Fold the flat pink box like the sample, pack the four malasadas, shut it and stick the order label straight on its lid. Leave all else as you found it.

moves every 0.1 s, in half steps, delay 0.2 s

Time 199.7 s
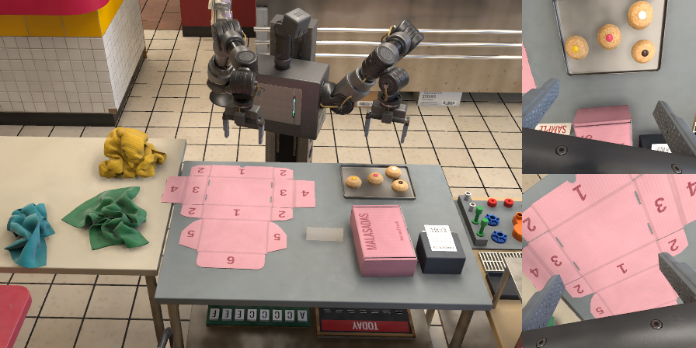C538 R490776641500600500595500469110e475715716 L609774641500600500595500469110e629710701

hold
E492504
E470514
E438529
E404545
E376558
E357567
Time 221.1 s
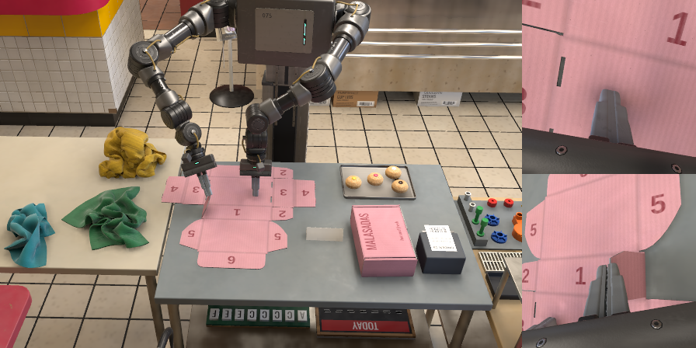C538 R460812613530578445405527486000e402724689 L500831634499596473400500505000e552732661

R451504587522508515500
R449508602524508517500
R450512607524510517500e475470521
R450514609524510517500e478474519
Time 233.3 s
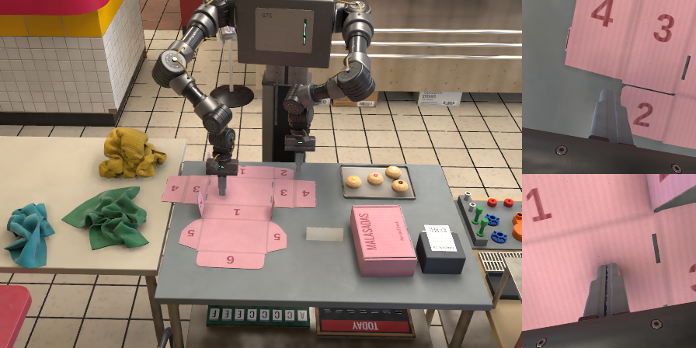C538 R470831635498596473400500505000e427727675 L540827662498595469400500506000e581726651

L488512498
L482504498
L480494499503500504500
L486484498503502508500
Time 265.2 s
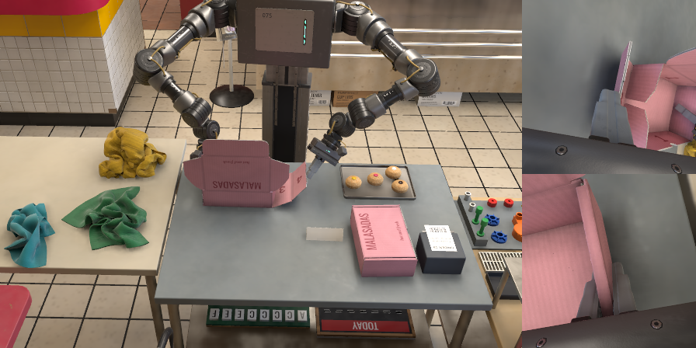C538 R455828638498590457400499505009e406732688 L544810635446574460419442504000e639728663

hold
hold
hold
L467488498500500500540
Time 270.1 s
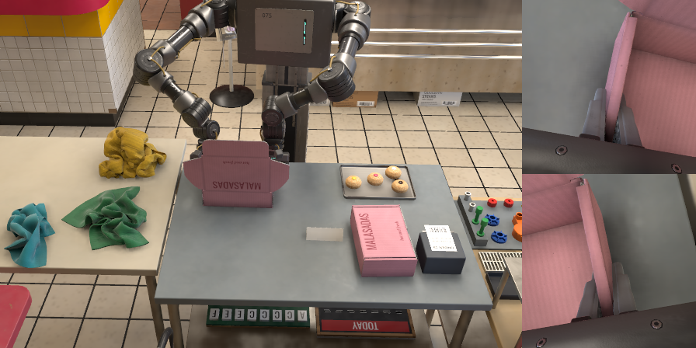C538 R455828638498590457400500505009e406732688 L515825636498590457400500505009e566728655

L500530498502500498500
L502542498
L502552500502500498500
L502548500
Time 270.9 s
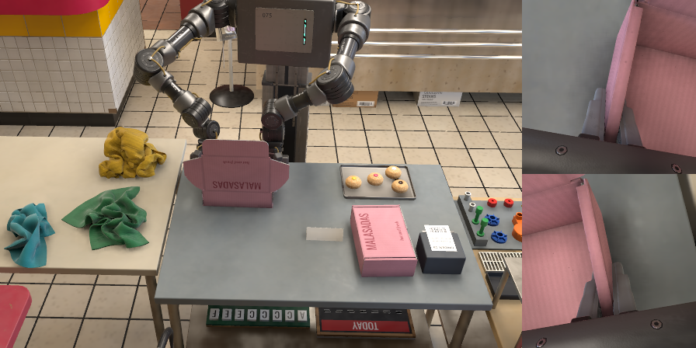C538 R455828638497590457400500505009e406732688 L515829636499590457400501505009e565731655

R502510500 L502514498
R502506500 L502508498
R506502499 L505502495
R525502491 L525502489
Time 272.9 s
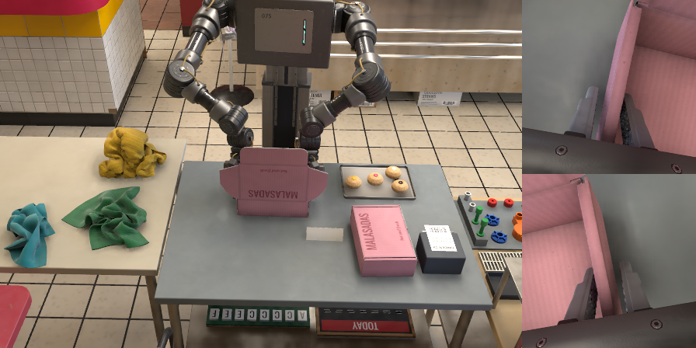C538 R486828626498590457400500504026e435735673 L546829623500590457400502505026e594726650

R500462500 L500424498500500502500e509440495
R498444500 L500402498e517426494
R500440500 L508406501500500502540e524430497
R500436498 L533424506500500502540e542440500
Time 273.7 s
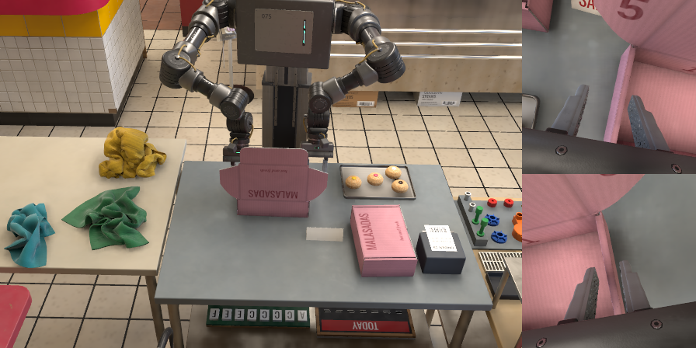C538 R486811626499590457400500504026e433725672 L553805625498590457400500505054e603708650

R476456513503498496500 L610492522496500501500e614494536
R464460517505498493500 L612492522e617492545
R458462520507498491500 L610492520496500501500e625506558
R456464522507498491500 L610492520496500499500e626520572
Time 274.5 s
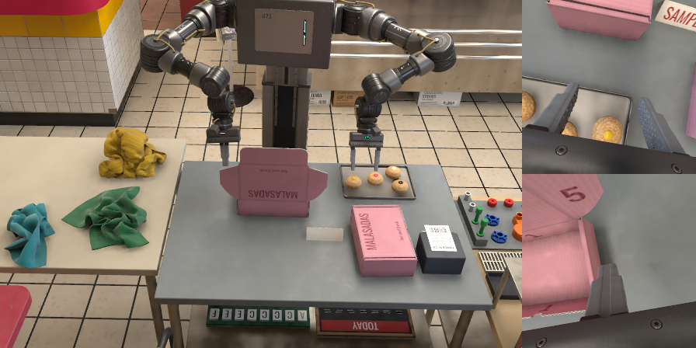C538 R474796632506592462400507502000e416714678 L594802632498588453400500505068e649708669

R454464522507496493500 L604522523
R458466520505496493500 L594546524
R462470517505498493500 L585560521
R468476514505498493500 L567562519
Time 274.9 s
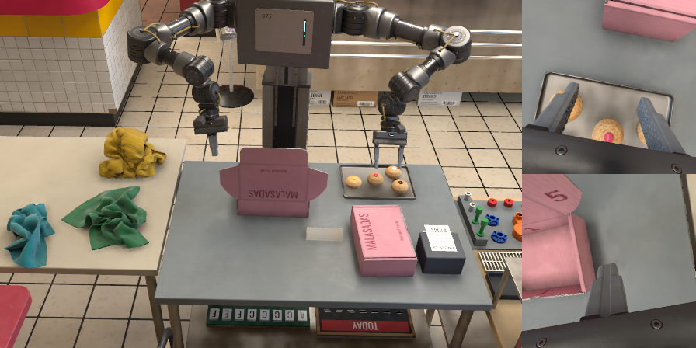C538 R464787637512593466401513500000e405710686 L618804637497587451400500505068e670711690

R473480512 L548552516
R485490508 L525530509498500500500
hold
R500500500
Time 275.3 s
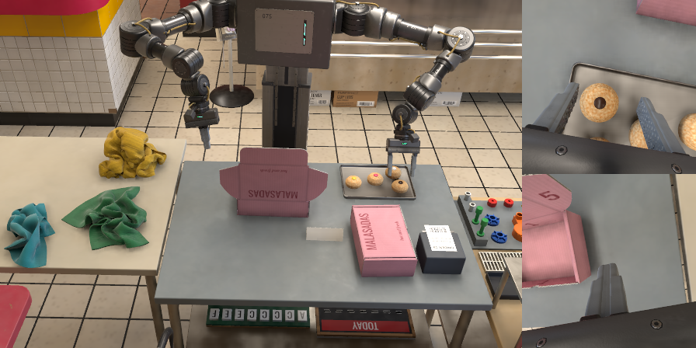C538 R459783639516594469401516499000e397707692 L630815640497587451400500505068e677717702

hold
R500500500
hold
hold
R501498504 L498498502
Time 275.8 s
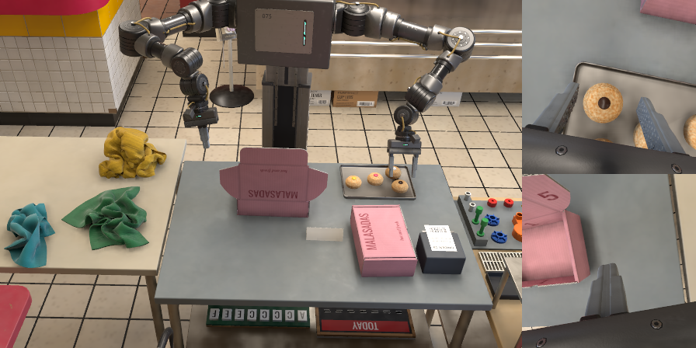C538 R458783639516594469401516499000e397707693 L631815641497587450400500505068e677718703

hold
hold
hold
L502528502500500498500
L504556501
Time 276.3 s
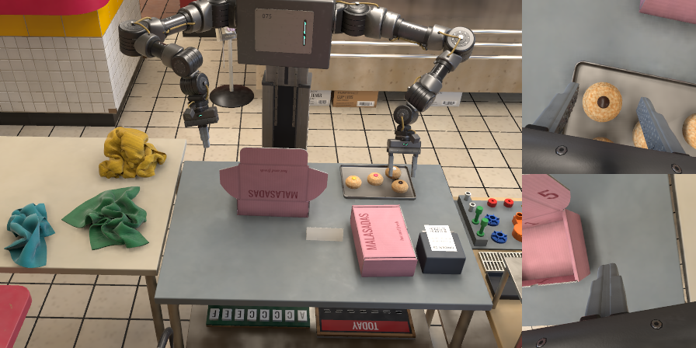C538 R458782640516594469401516499000e397707693 L630815641497587450400500505068e677718703

L504566503
L502554502
L502532502
hold
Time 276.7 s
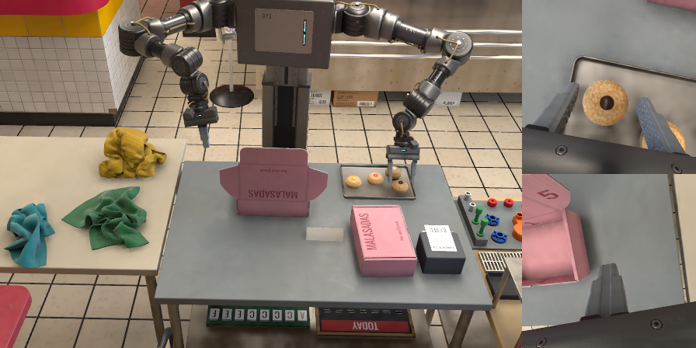C538 R458782640516594469401516499000e397707693 L631823641498587450400501505068e676721701

hold
L498498500500500500486
hold
hold
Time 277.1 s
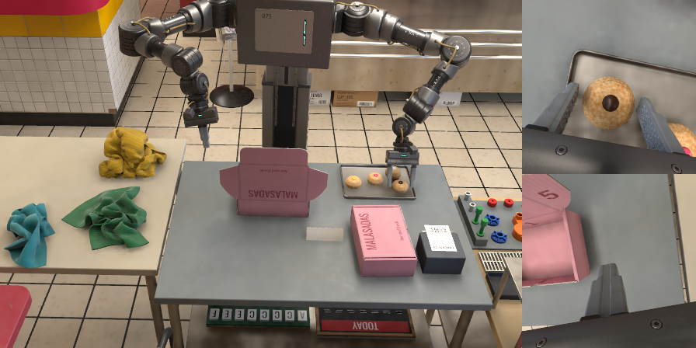C538 R458782640516594469401516499000e397707693 L631827641498587450400500505068e675723700

L500500500
L500496500
L500480500
L500460500
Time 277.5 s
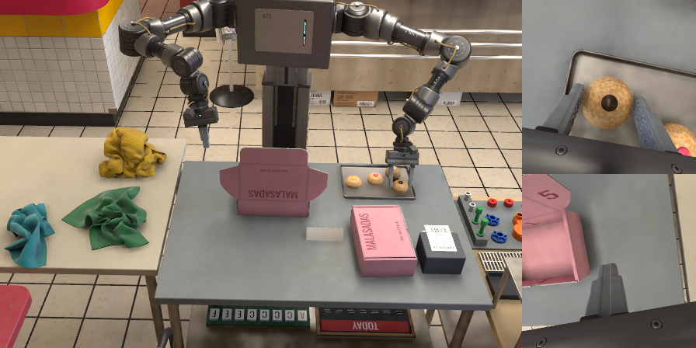C538 R458782640516594469401516499000e397707693 L631827641498587450400500505058e675723699

L500446500
L500444502
L500460500
hold
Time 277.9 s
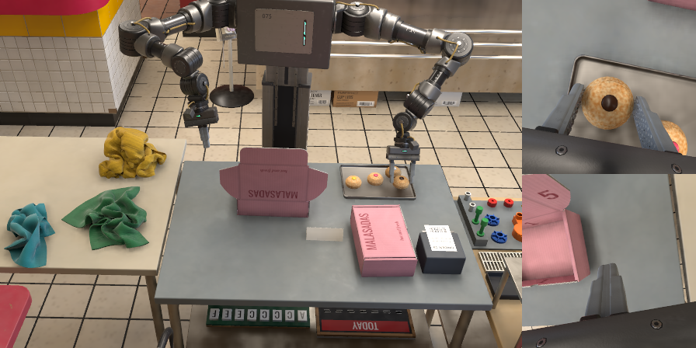C538 R458782640516594469401516499000e397707693 L631821641498587450400500505058e677720702

hold
hold
hold
L471470492
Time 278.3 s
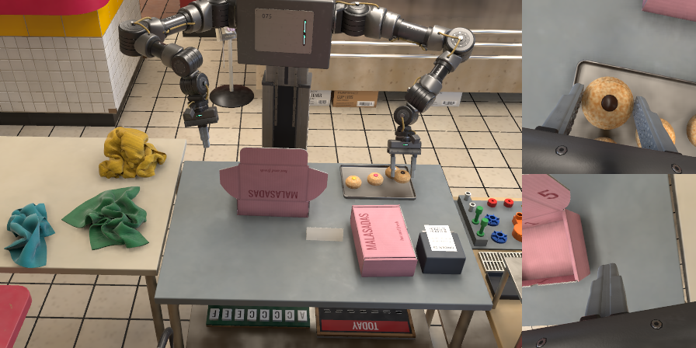C538 R458782640516594469401516499000e397707693 L631816641498587450400500505058e678719704

L441440482
L413428471
L403440466
L390458462
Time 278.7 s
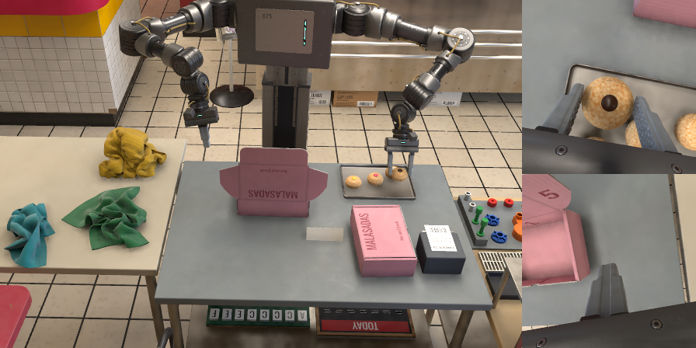C538 R459782640516594469401516499000e397707693 L626811640497587450400500505058e676717700

L386476463
R500500500 L384492463
L384498463e384490398
L382500463e381490405
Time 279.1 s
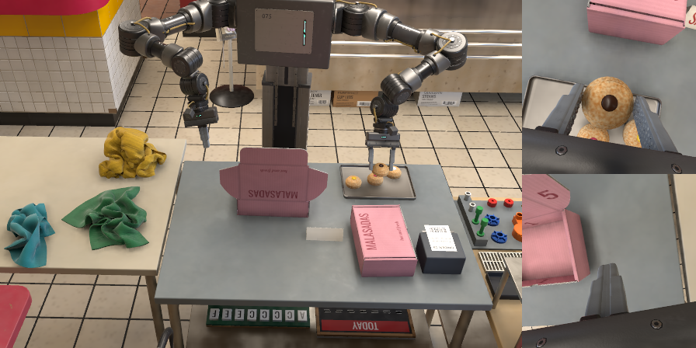C538 R458782640516594469401516499000e397707693 L606802633498587450400500505058e662714681

L380498465e378494417
L381500471e378500431
L382500475500502500500e380500443
L380500479500506500500e383500455
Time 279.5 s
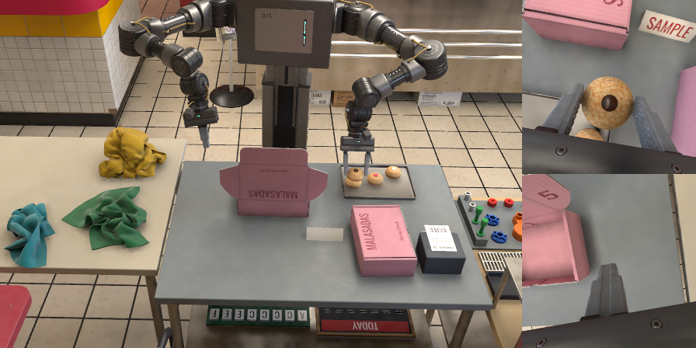C538 R458782640516594469401516499000e397707693 L583802625498587450400500505058e639712662

L379500484500508500500
L378502490498508500500
L378502494498508500500
L378502496500508500500
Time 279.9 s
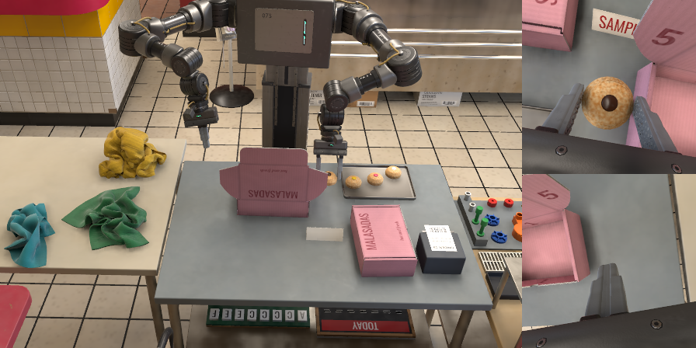C538 R458782640516594469401516499000e397707693 L559802621497587451400501508058e616712652

L376500496500508500500
L378500496500510500500e393508500
L378502496498510502500e394506508
L384510495500510502500
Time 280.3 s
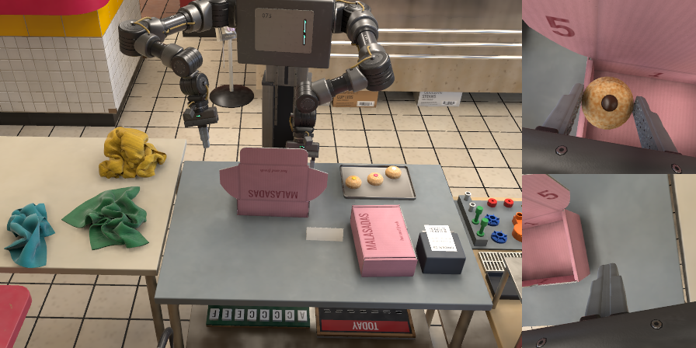C538 R458782640516594469401516499000e397707693 L535803619494587451401501513058e593715649

L395522496500508500500
L423554498500506500500
L451582498
L482596498
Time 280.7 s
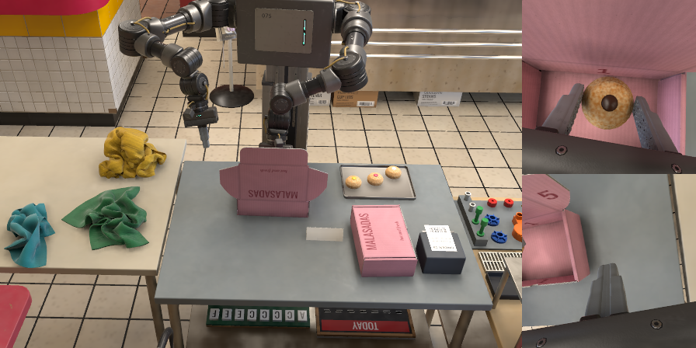C538 R458782640516594469401516499000e397707693 L512805619491587452402501519058e573717651

L498590498
L504568499
L504548501
L502524502
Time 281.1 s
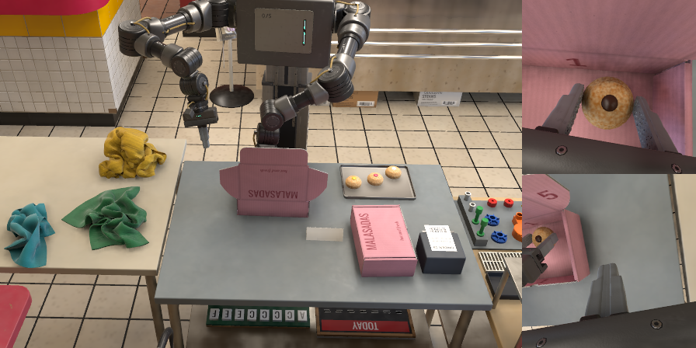C538 R458782640516594469401516499000e397707693 L505821618490587451402501521058e566730655

L502510500500500500511
hold
hold
hold
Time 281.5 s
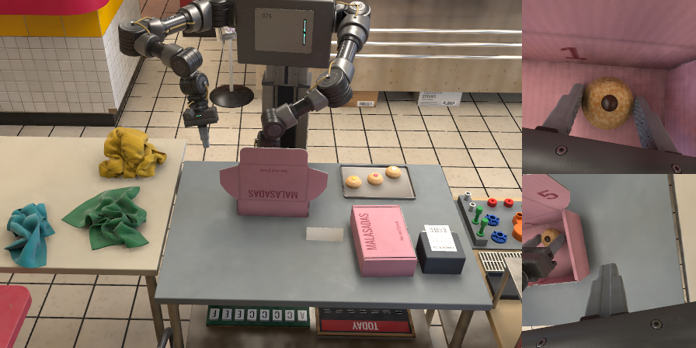C538 R458782640516594469401516499000e397707693 L505828618490587451402500521058e565734656

L500492500
L500458502
L500422502e510444485
L506402499e514428482
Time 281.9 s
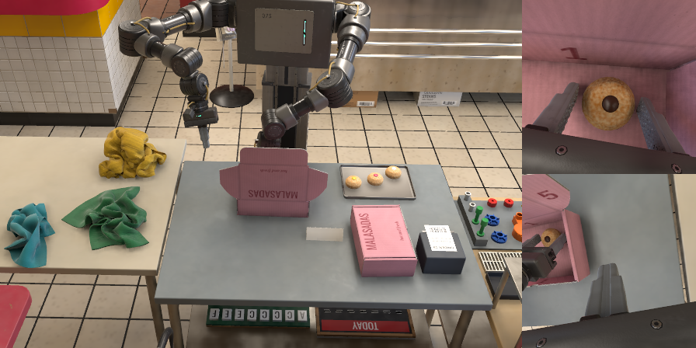C538 R458783640516594469401516499000e397707693 L506828618490587451402500521069e565734656

L518408500
L549430502500496500500
L577456504500494500500
L603480503500492500500
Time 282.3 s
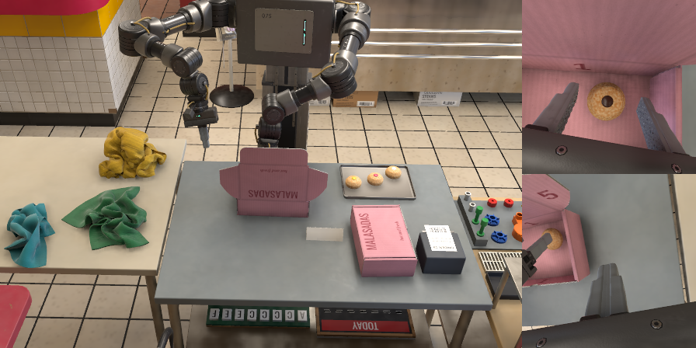C538 R458782640516594469401516499000e397707693 L507811618490587451402500521069e568722653

L613494503500492500500
L618500505500492500500
L616500507500492500500
L616498505500492500500e600484505
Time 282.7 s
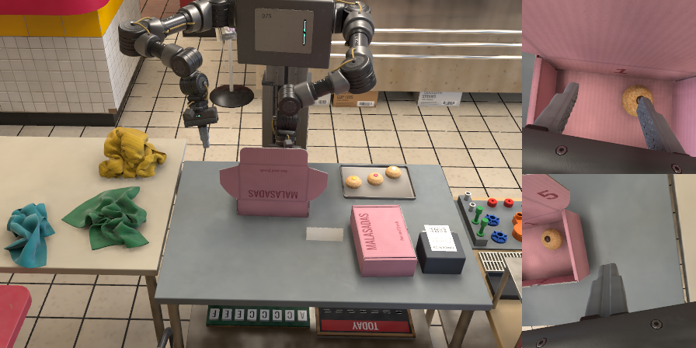C538 R458782640516594469401516499000e397707693 L522805619492587451401500517069e585717650

L616498505502492498500e600484507
L616498507502492498500e599488515
L617500513500490500500e606494520
L614500523500492500500
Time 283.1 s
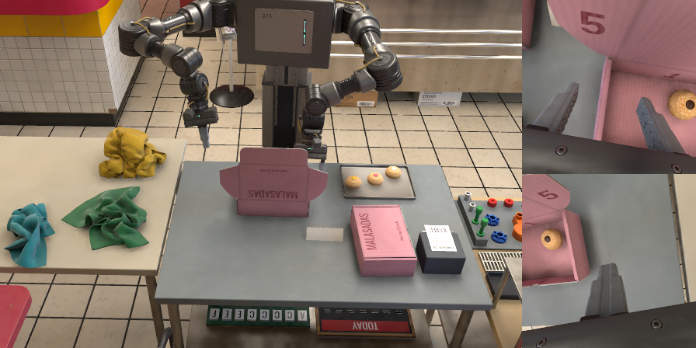C538 R458782640516594469401516499000e397707693 L548805620495586450401500511069e605715650

L607500534500494500500
L594502556
L580510574
L568526584
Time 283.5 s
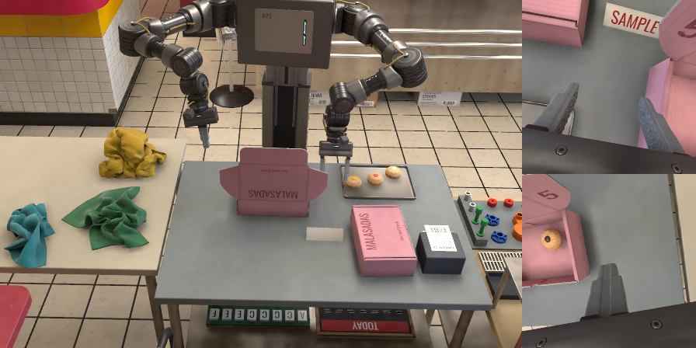C538 R458782640516594469401516499000e397707693 L570805624497587450400500506069e626714656

L561540581
L552548570e551538534
L539542553
L520526532
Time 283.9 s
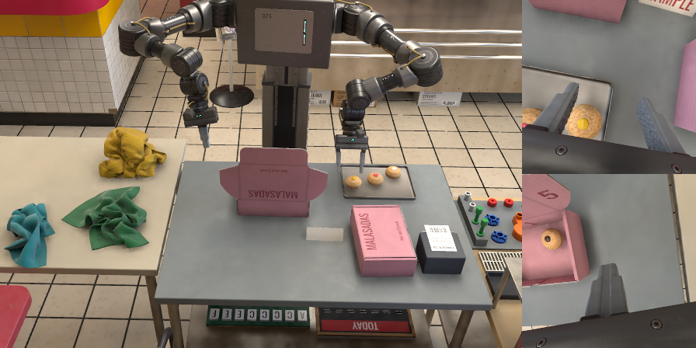C538 R458782640516594469401516499000e397707693 L584809640498586450400500505069e640719663

hold
hold
hold
hold
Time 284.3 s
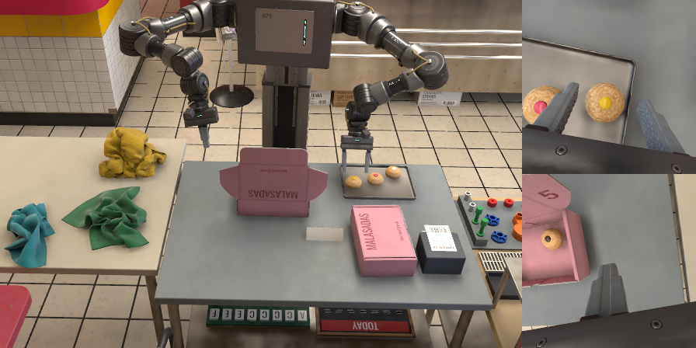C538 R458782640516594469401516499000e397707693 L590815647498586450400500505069e646723667

L502500500
L502504500
L502526500
L500548502
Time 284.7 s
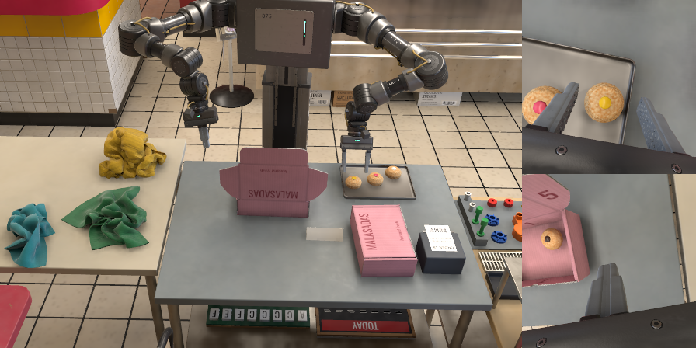C538 R458782640516594469401516499000e397707693 L590815647498587450400500505069e646723667

L502556502
L500546502
L500530500
L498518500
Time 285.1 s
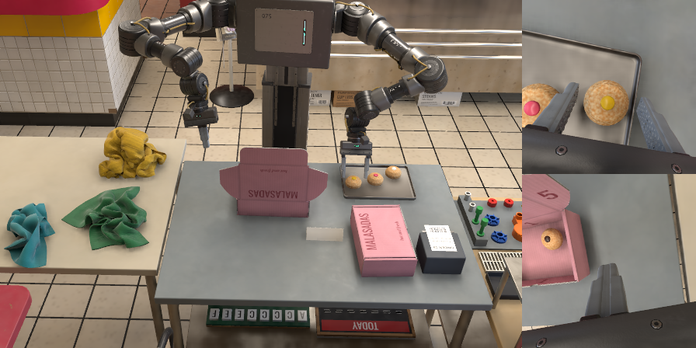C538 R458782640516594469401516499000e397707693 L590823647498587450400501505069e647730669

L500510500
hold
hold
L500498502500500502490
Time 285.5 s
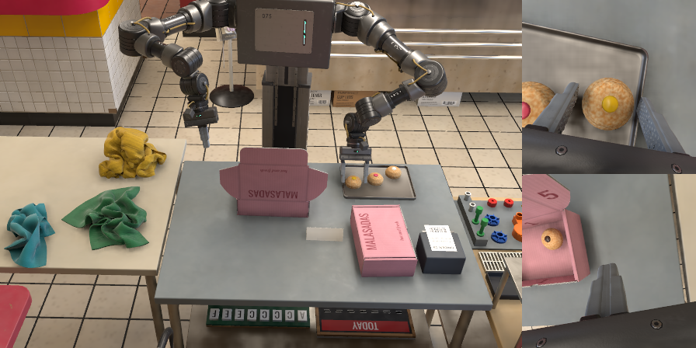C538 R458782640516594469401516499000e397707693 L590827647498587450400501505069e648733671

hold
hold
hold
L500500500500500500497
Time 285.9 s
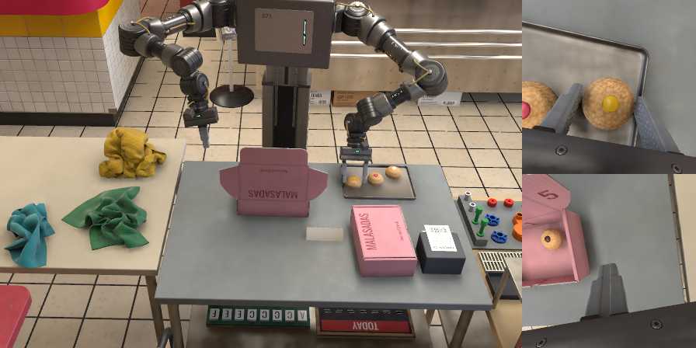C538 R458782640516594469401516499000e397707693 L590827647497587450400500505059e649733672

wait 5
L500502500
hold
hold
hold
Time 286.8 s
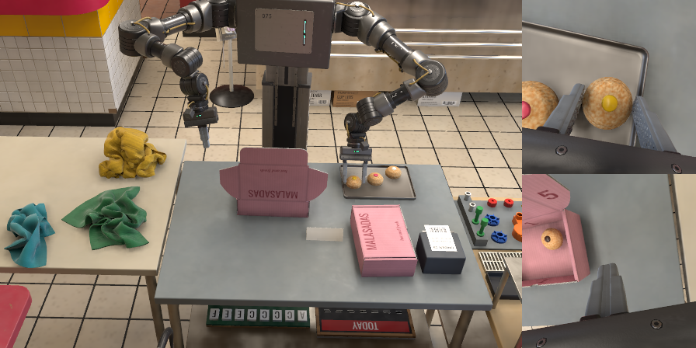C538 R458782640516594469401516499000e397707693 L590827647497587450400500505056e649733672

L500500500500500500496
hold
hold
hold
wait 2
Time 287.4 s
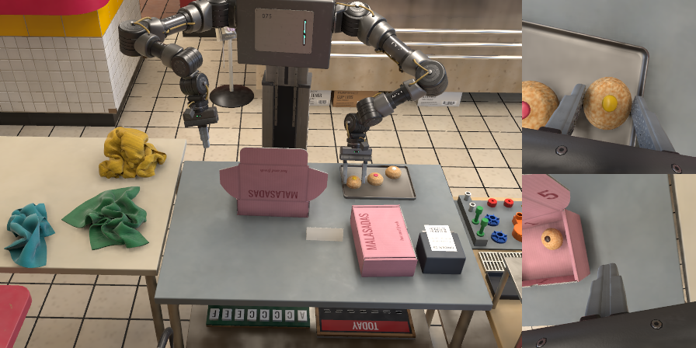C538 R458782640516594469401516499000e397707693 L590827647497587450400500505053e649733672

L500490500
L502470500
L500452500
L500442500e485452480
L498452500e483458480
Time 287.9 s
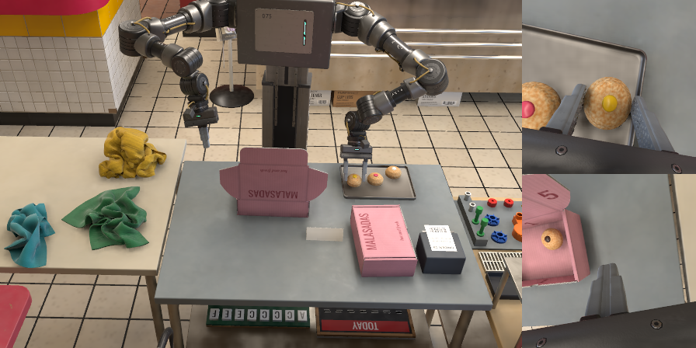C538 R458782640516594469401516499000e397707693 L590824647497587450400500505053e649732671

L500474498e489476489
Le494494497
L502500500
hold
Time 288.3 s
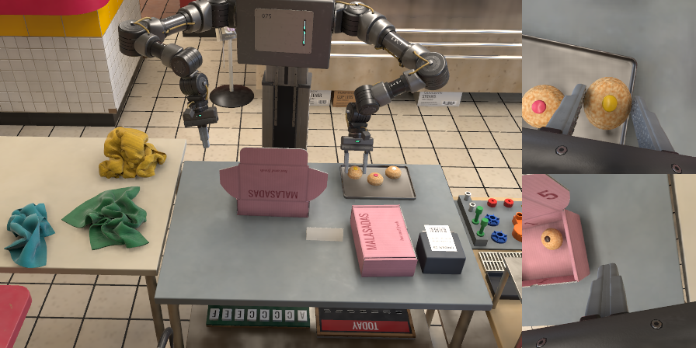C538 R458782640516594469401516499000e397707693 L590816647497587450400500505053e648725668

L497494496
L483470476
L465444452
L451430432
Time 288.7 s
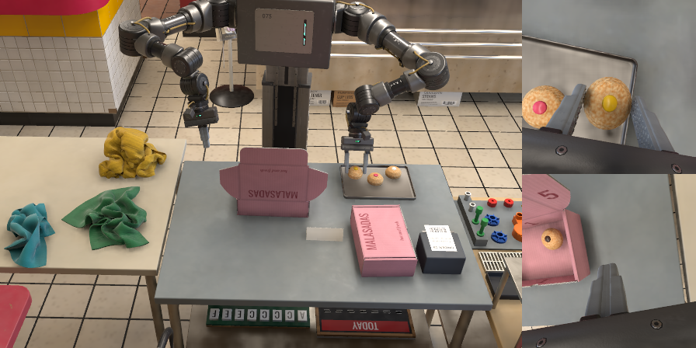C538 R458782640516594469401516499000e397707693 L590816646497587450400500505053e647724668

L443436423
L433458418
L425478419
L411494435e408492460
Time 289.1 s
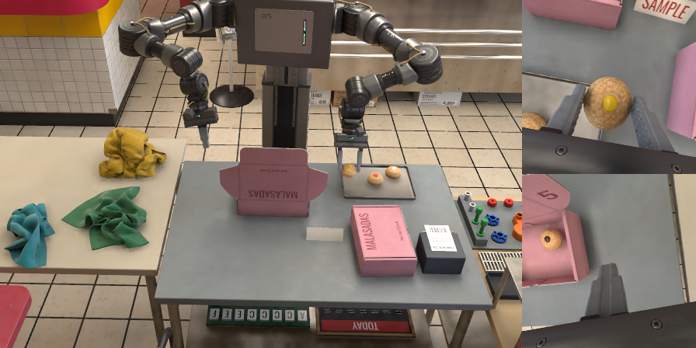C538 R458782640516594469401516499000e397707693 L580804633497587450400500505053e638715661

L397498453500502500500e396496461
L383502471500504500500e386502464
L381502481500504500500e385506473
L382500489500504500500
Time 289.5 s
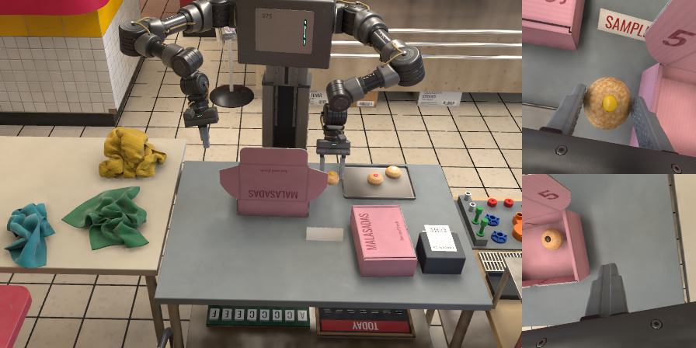C538 R458782640516594469401516499000e397707693 L565802622497587450400500505053e621712654

L384502491498504500500
L388512493498504500500
L400528493500504500500
L427556494
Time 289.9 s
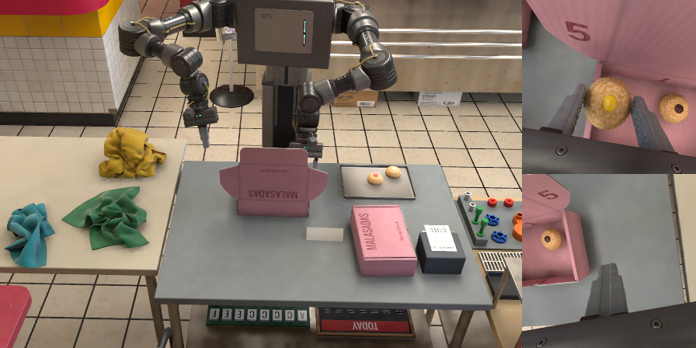C538 R458782640516594469401516499000e397707693 L538803618496587450400500509053e598714649

L457584498
L486594500
L500586500e489554509
L504566499
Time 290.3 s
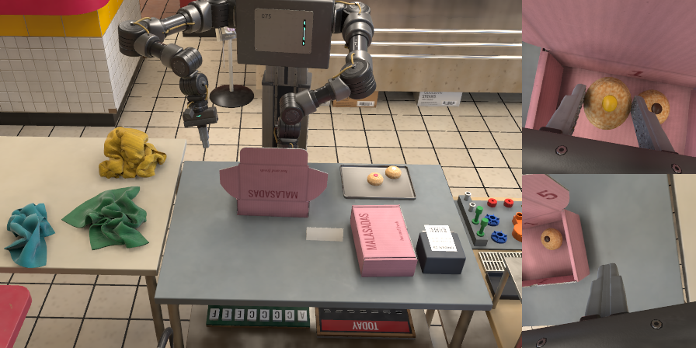C538 R458783640516594469401516499000e397707693 L525815617495587451400500510053e583723650

L502546502
L502522500
L500508500498500500516
L502500500
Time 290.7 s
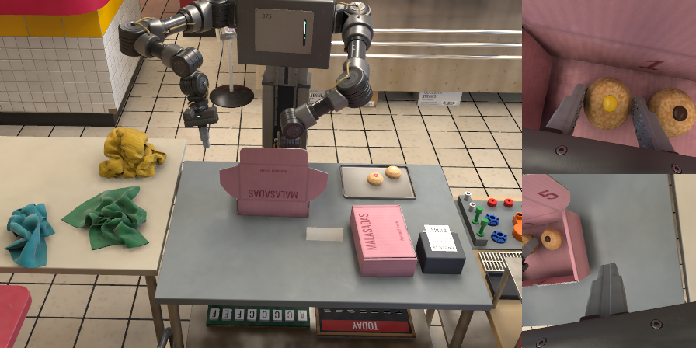C538 R458782640516594469401516499000e397707693 L525827617495587451400500510053e581732652

hold
hold
L500492500
L500460500
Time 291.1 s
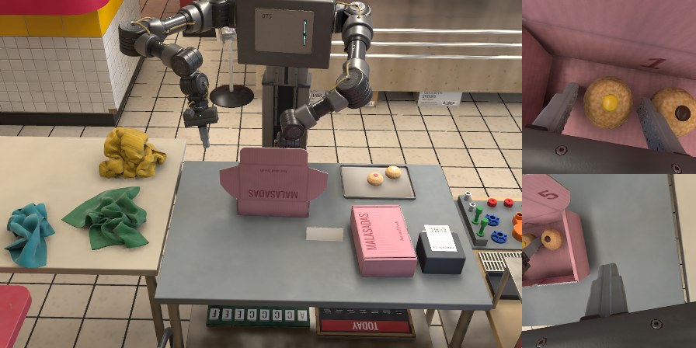C538 R458782640516594469401516499000e397707693 L525828617495587450400500510069e581733652

L502424500
L506404501
L516406502
L545430502
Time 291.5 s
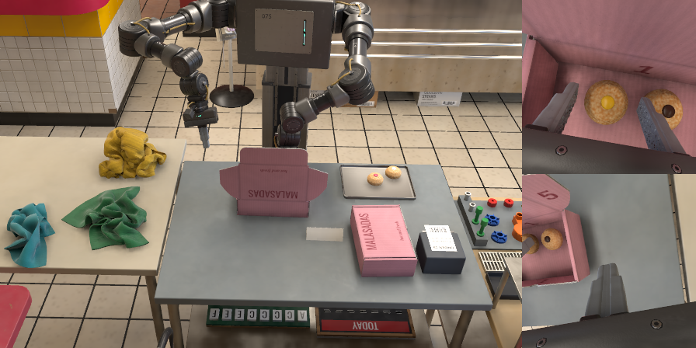C538 R458782640516594469401516499000e397707693 L526818617495586450400500510069e582728651

L575456504502498500500e572460495
L600480507502496500500e591472498
L612492509500496500500e600480505
L614500511500496500500
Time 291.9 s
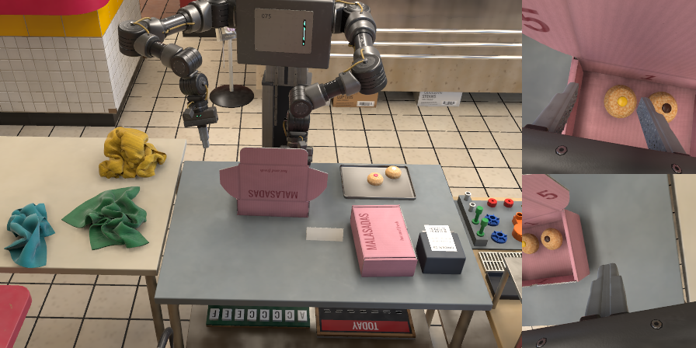C538 R458782640516594469401517499000e397707693 L535806618495587450400500509069e591718649

L613500513500496500500
L611498518500496500500
L610500526502496500500
L608500536508498499500
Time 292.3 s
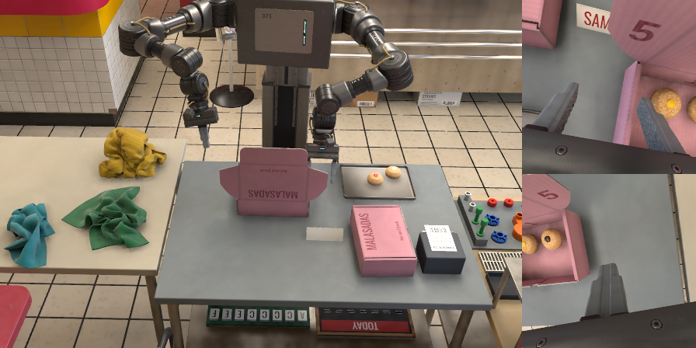C538 R458782640516594469401516499000e397707693 L558805620496587450400500507069e612715651

L605500545512498498500
L600500555516500498500e595484546
L597504564518500500500
L594508568520500499500
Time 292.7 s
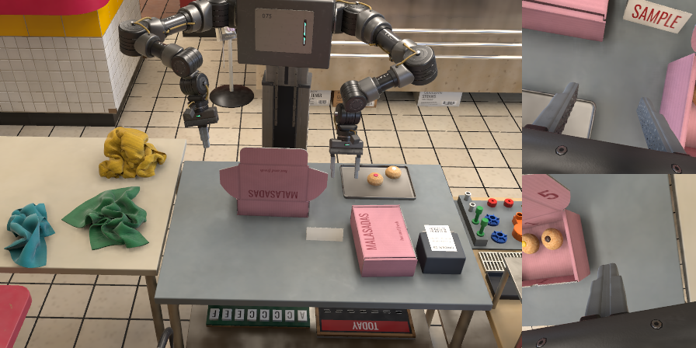C538 R458782640516594469401516499000e397707693 L579805628498589455400500505069e633714659

L592514571518500500500
L587526567514500498500
L583540564
L567544552
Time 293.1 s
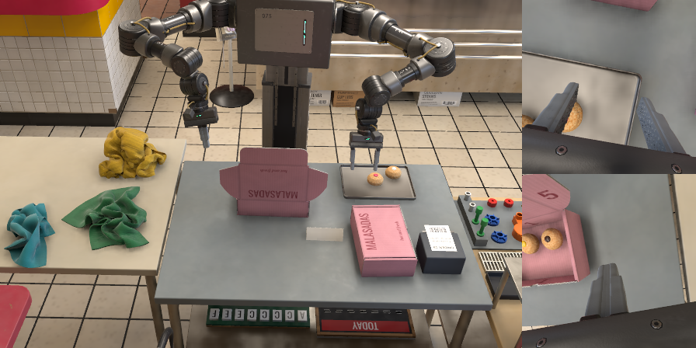C538 R458782640516594469401516499000e397707693 L597807641498594466400500505069e651713670

L552540540
L529524522
hold
hold
